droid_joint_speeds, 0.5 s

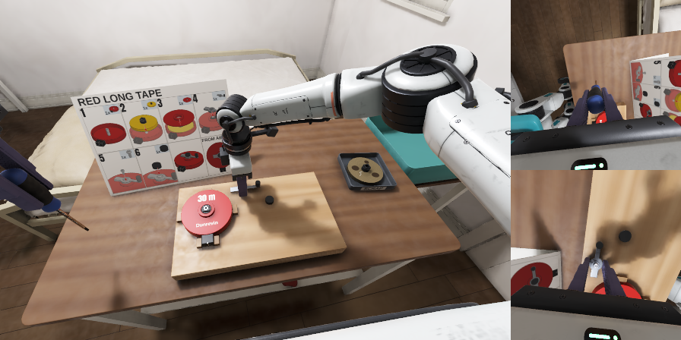R joints 92 5 -116 70 -78 67 -31, 511 -22 836, 0 -1 -100, -100 -3 0, 31. L joints 98 70 -81 112 99 -104 137, 396 336 1045, 0 0 -100, 100 5 0, 29. Torso joints 383. Base. Head -8 50. Camera 146 -11 1347, 64 -9 -77, -14 -99 0

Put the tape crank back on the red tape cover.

[0.11, 0.03, 0.06, 0.07, 0.05, 0.09, 0.02, 1.00, 0.00, 0.00, 0.00, 0.00, 0.00, 0.00, 0.00, 0.84, 0.000, 0.000, 0.000, 0.000, 0.00, 0.00]
